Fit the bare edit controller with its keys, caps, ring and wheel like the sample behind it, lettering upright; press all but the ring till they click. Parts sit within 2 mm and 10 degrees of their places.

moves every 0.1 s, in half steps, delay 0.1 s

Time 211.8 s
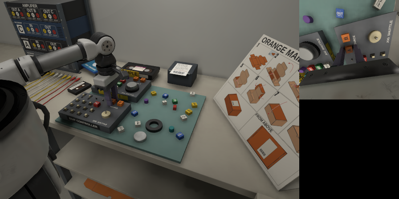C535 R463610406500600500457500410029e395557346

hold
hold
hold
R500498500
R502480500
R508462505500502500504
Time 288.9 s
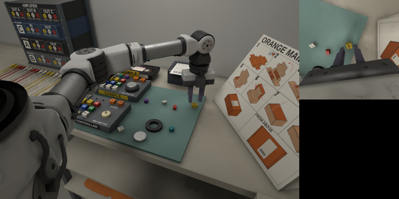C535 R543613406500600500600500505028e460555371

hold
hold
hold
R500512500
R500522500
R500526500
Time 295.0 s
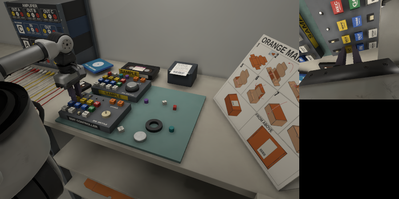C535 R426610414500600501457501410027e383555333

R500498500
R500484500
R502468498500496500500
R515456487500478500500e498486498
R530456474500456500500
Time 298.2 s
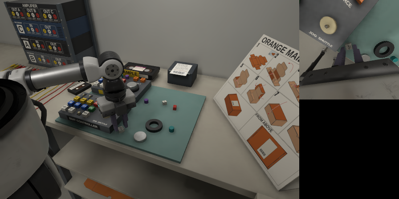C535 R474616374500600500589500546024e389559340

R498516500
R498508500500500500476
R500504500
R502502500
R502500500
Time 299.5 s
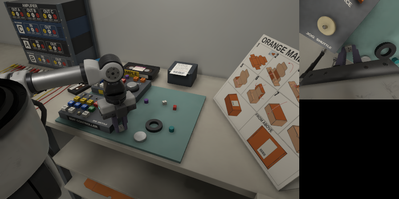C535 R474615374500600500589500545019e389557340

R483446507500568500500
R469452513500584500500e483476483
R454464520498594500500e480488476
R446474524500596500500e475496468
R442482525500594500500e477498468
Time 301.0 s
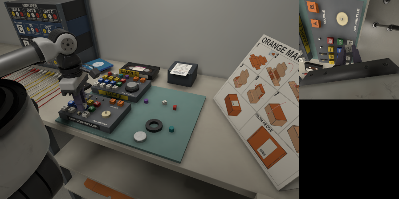C535 R437602390501600500478500402019e376553322

R477514510500536500500
R490510505500518500500
R496506502
hold
hold
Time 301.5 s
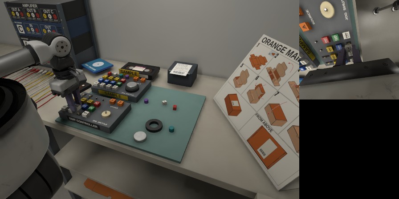C535 R433605392500600500457500410019e376554321

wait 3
R500510500
R500518500
R500520500
R500518500
R502520498
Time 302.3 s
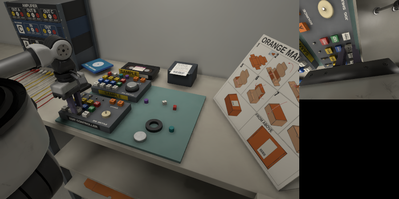C535 R433608392500600500457500410019e376556321

R502522500
R500532500
R500528500
R500530500
hold
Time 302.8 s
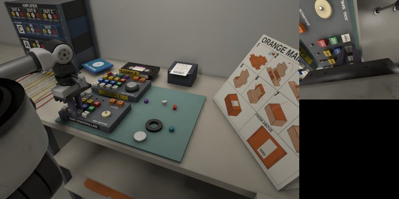C535 R433610392500600501457501410019e376557321

hold
R500516500
R500504500498500500510
R500500500500500500505
R500500500500500500500
hold
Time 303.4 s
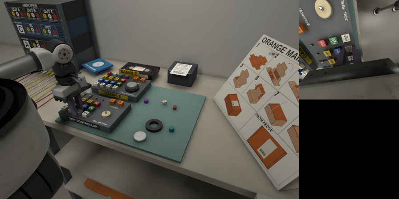C535 R433610392500600500457500410021e376556321

R502496502
R502480502e500496502
R508460503500500500504e501488506
R539458515
R578466533
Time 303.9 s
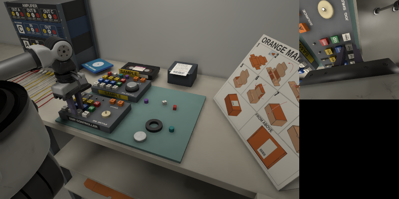C535 R434605392501600500457500410024e377554324

R613484545
R630492551
R638500554
R640508556
R638516556
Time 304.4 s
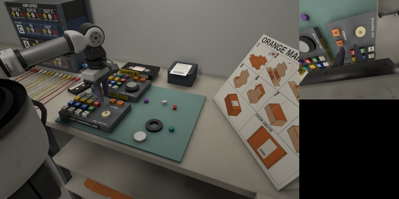C535 R464602404500600499457500410028e397551348

R634524553502502500500e610512579
R617530546
R593536538
R560536525
R533534515
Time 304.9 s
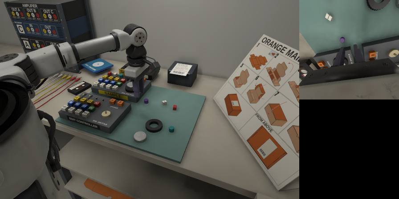C535 R493608415500600500456500410028e420554363

R511524507
R504514502
hold
hold
hold
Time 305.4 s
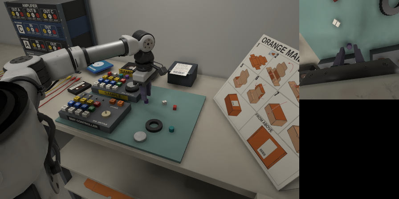C535 R496613416500600500456500410028e421556364

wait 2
R498510500
R498522500
R500526500
R500522500
R500516502
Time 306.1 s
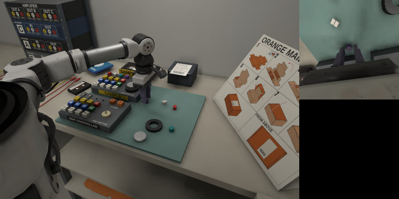C535 R495617416500600500456500410028e421558363

R500510502500500500472
R500504500
hold
hold
hold
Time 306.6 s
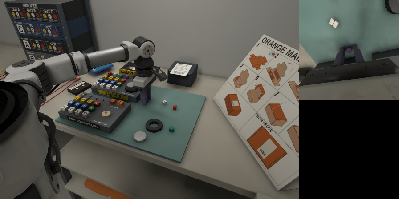C535 R495618416500600500456500410024e421558363

hold
hold
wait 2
R498480500
R492458499
R468436495
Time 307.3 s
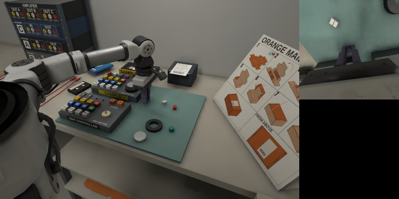C535 R495615416500600500456500410016e420556363

R440432493
R414444491
R401460488
R395476487
R393486487e428500452
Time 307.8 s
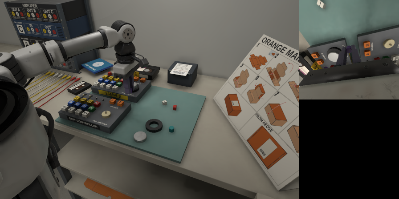C535 R474602414500600501456501410016e405550355

R397498487
R403506488
R426510492
R452516494
R478514498
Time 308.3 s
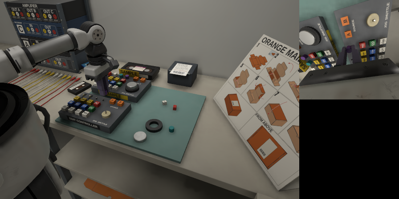C535 R454603412500600500456500410016e392552344

R490510499
R498504500
hold
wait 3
R500508500
R500518500
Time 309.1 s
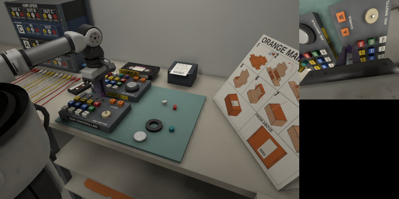C535 R452605411500600500456500410016e392553344

R500522500
R500518500
R500518500
R500522500
R500526500
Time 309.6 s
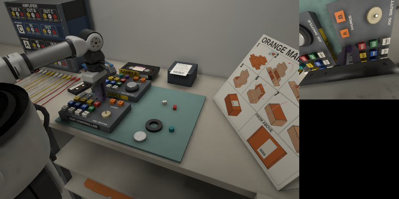C535 R452610411500600500456500410016e392555343

R500530500
R500532500
hold
hold
hold
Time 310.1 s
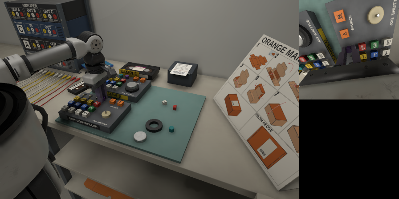C535 R452610412500600501456501410016e392555343

R500516500
R500504500498500500510
R500500500498500500506
hold
hold
R500496500
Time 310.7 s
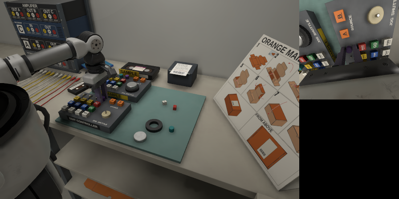C535 R452610411500600500457500410022e392555343

R500478500
R506460497500500500506
R536458479e505486506
R572470456e517494515
R601482442
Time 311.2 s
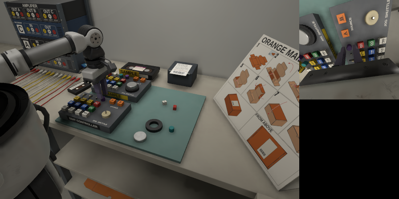C535 R457604409501600500457500410022e393553345

R610490437
R614502431500502500500
R614502431
R614506433
R612510433
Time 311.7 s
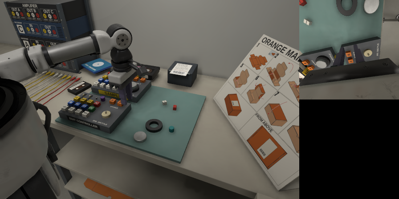C535 R484602392500600501456500410028e404551354

R612516433e572512546
R610520435e579516543
R599528442
R584530451
R557538465
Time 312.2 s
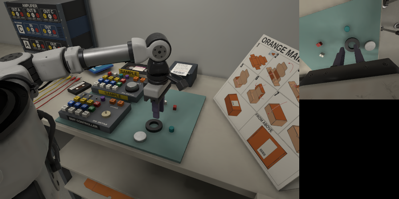C535 R511607377500600500456500410028e422554364

R534530481
R513522493
R504512498
hold
R500502500
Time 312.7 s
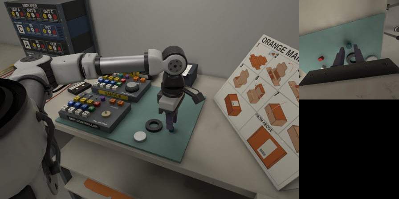C535 R517613373500600500456500410028e426556365

hold
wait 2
R500510500
R500520500
R500526500
R500522500
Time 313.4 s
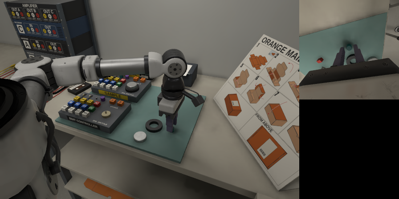C535 R517616373500600500456500410028e426558365

R500516500
R500510500500502500472
hold
hold
hold
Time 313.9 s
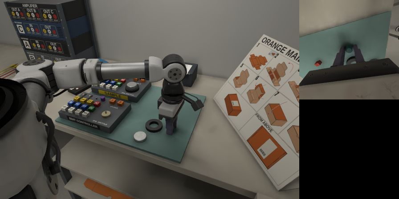C535 R517618373500600500455500411018e426559365

hold
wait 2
R494480503
R481462510
R456448526
R430446540e442478477
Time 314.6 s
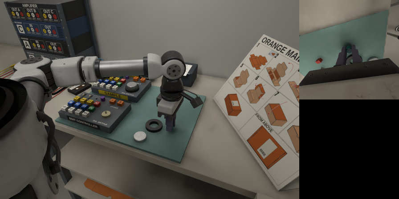C535 R515614374500600500455500411017e423556364

R403452556e425480466
R386460565e419484457
R378470572e418486451
R376478572e426492450
R376488572
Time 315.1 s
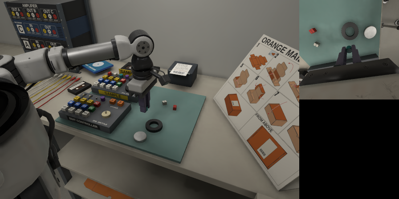C535 R489603389501600500455500411017e403552353

R375492574
R373498574
R376500572
R390504563
R409508553
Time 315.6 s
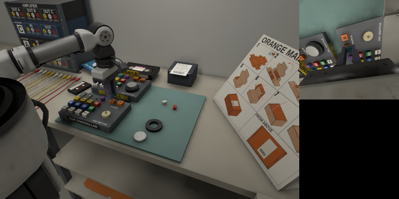C535 R458602408501600500455500411017e392551344

R435512539
R458512527e495514494
R479510514e498512498
R492508505
hold
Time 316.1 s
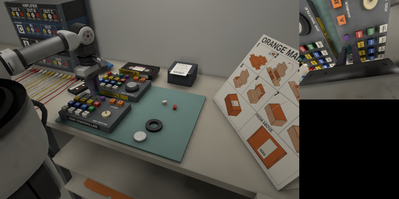C535 R445605415500600500455500411017e390553342

hold
hold
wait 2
R500508500
R500518500
R500522500
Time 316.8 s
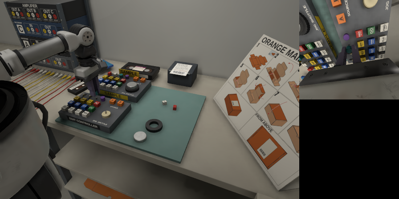C535 R445606415500600500455500411017e390553342

R500518500
R500518500
R500522500
R500526500
R500530500
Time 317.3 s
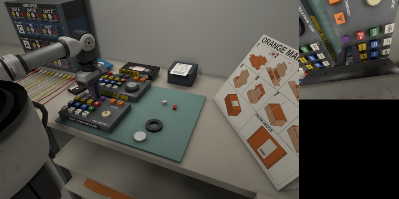C535 R445610415500600501455500411017e390555342

R500532500
hold
hold
R500516500
R500502500498500500510
R500500500498500500506
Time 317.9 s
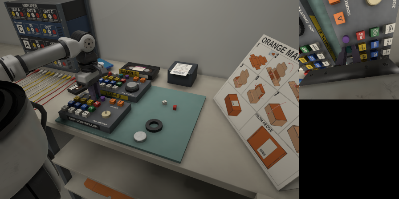C535 R445610415500600501455501411017e390555342

hold
hold
hold
hold
R500496500
R500478500
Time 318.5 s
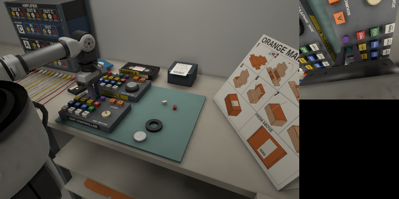C535 R445610415500600500455500411023e390555342

R508460501500498500500
R542458497500492500500
R581468497500482500497
R609482495500472500500
R617492496500466500500
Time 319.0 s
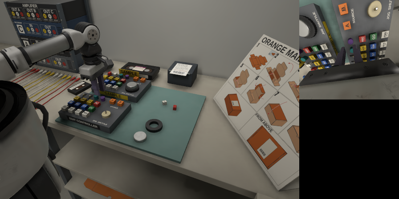C535 R455602415500600500463500407023e396550348

R619498496500464500500
R619502496500462500500e568504550
R619506496500462500500e576510548
R617512496500462500500
R617516496500462500500
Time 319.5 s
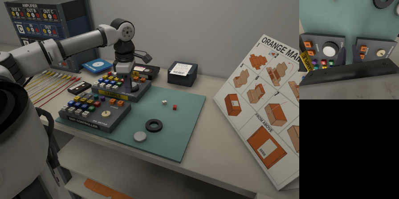C535 R485602413500600500494500400020e414551361

R615522495500462498500
R607528495502466498500
R591534497502470498500
R562534497500478500500
R536532499500486500500
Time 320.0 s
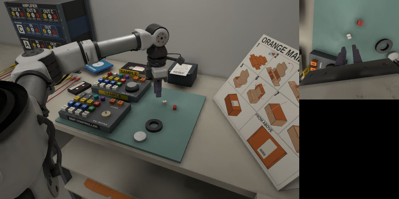C535 R511609412500600500523500403020e433554368

R516522499
R506512500
hold
R498502500
hold
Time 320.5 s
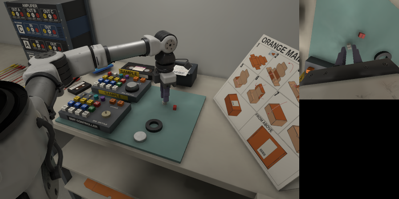C535 R514613412500600500527500404020e434555368

hold
hold
R500510500
R500520500500498500500
R500526500
R500522500
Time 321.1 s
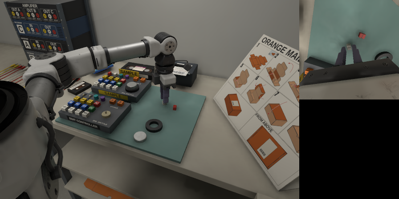C535 R514615412500600500527500404020e434557368

R500516500
R500510502500500500480
R500504500
hold
hold
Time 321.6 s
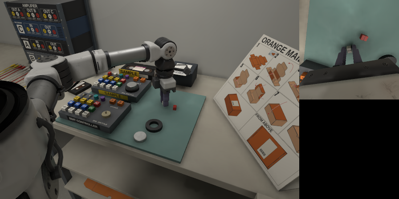C535 R514618412500600500528500404019e434558368

R500500500
hold
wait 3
R492480501
R480460502
R452446504500490500500
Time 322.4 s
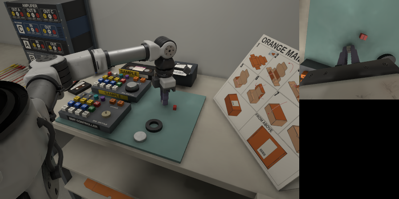C535 R512615412500600500528500404011e433556368

R423446506500480500500
R395452509500468500500
R381460510498460500500e415488465
R375472510498456500500e413494459
R373480510500456500500e418498453
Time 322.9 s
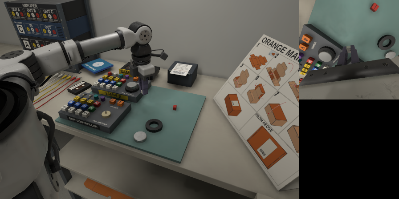C535 R487604414500600500553500415011e414552360

R373486510500458500500
R371490511500458500500
R371498509498456502500
R373500510500456502500
R383504508500462502500
